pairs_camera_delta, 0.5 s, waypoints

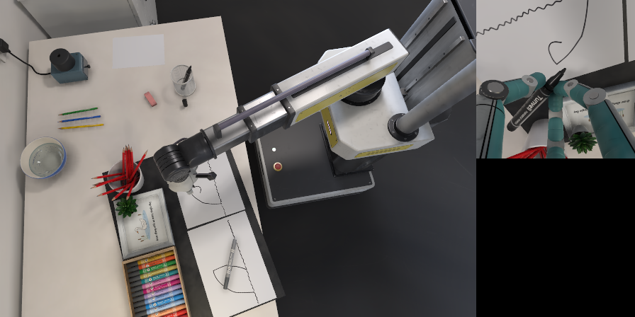R -166 82 977, -1 29 96, -51 82 -25, 10, tips 0 -22 147, 2 4 146, -10 6 145. Camera 1804, 1 -29 -96

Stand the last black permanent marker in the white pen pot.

position x=+20 y=-14 z=-13 rotation rx=-21.2 ry=+7.5 rz=+11.3 grip=-10 thumb thumb_x=+0 thumb_y=+8 thumb_z=-3 index index_x=-7 index_y=-7 index_z=-5 middle middle_x=+6 middle_y=-3 middle_z=-3
